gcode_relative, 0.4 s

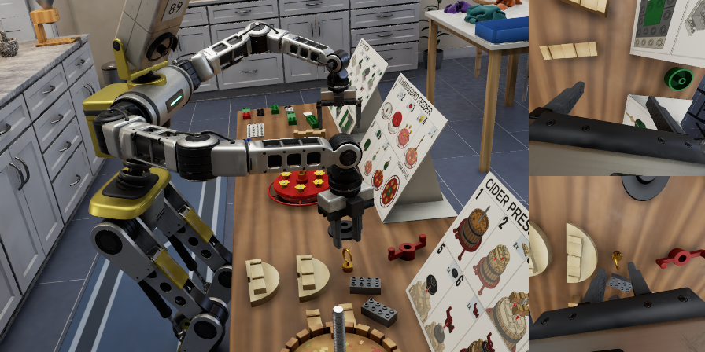R 588 -291 865, 0 0 -100, 78 63 0, 38. L 509 349 880, 0 0 -100, 99 12 0, 110. Base. Camera 688 -1250 1506, -24 86 -44, 97 22 -10

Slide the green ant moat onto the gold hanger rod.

T2 G91 G1 X44.8 Y27.1 Z-29.0 A-0.2 B0.1 C4.3 S110.0
